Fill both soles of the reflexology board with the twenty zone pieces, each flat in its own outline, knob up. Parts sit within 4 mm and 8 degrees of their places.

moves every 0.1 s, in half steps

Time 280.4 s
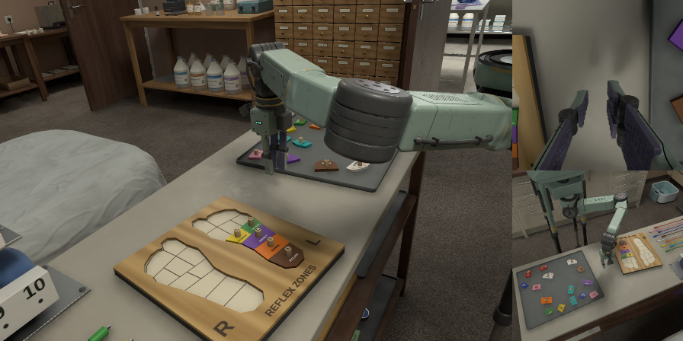C528 R504607456500600500565500576023e530548370

R543500614500520500500
R542500613502518501500e466506593
R542500613503518499500
R541500610501518498500
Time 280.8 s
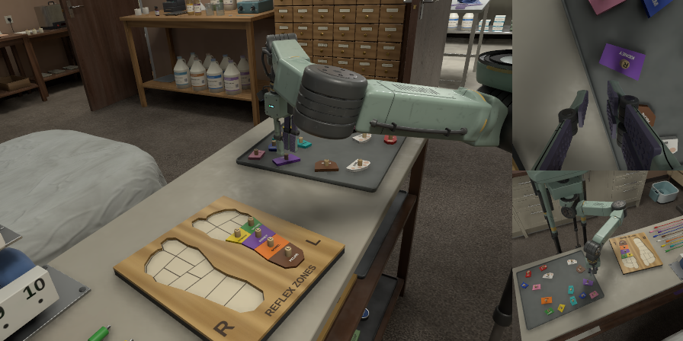C528 R513607481500600500575500566023e522548391

R543500614500518500500
R542504609502518501500
R541508607502518501500
R536516597502516501500
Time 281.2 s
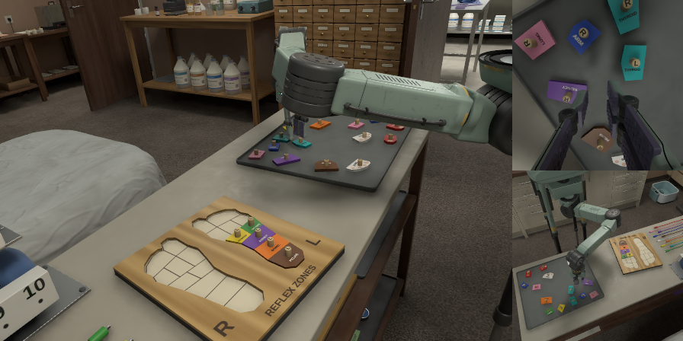C528 R522608505500600499583500555023e520548415

R529524575502512501500
R518524551503508499500
R508516527503506499500
R505508511
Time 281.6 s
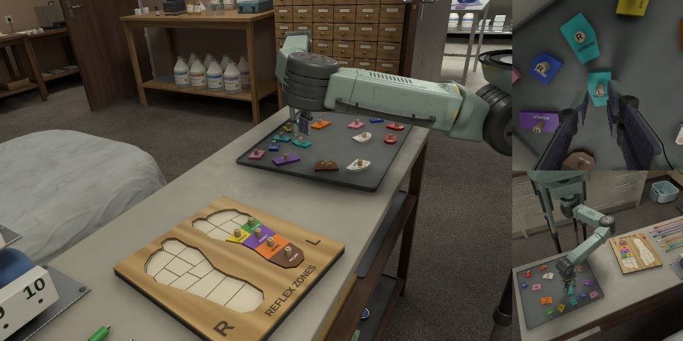C528 R526612517500600500587500549023e521551427

hold
R500500500
hold
hold
hold
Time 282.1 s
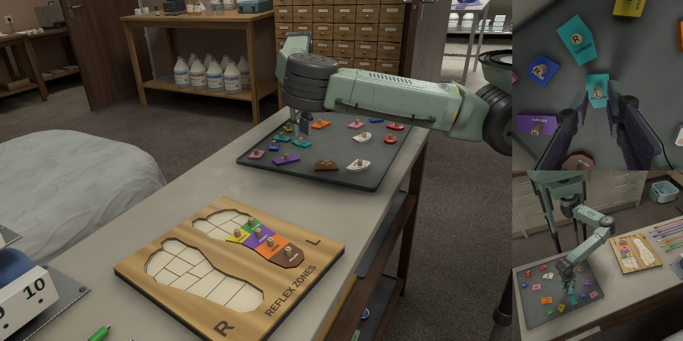C528 R526612517500600500587500549023e521551427

R500506500
R500514500
R500520500
R501522498
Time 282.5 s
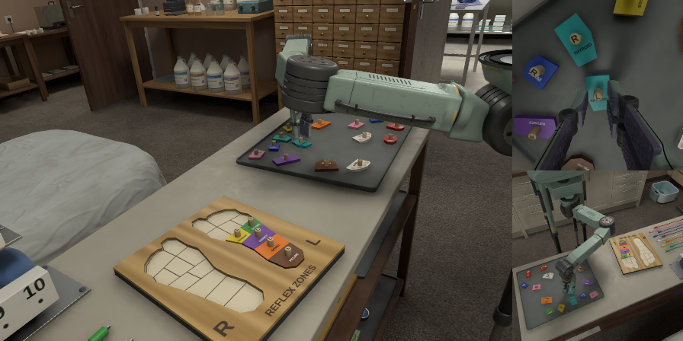C528 R526615517500600500587500549024e520552427

R501518498
R498512499500500500476
hold
R500502500
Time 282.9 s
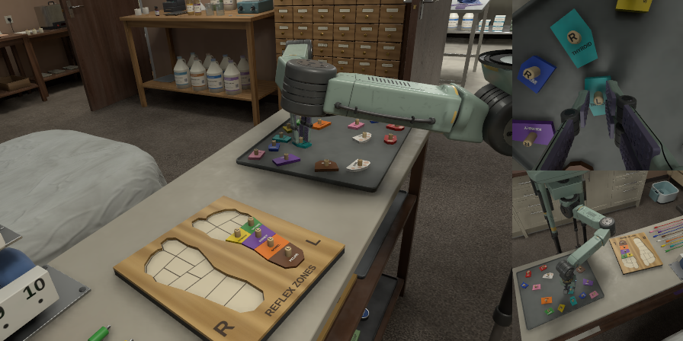C528 R526618517500600500587500549016e520554427

hold
hold
hold
R500498500
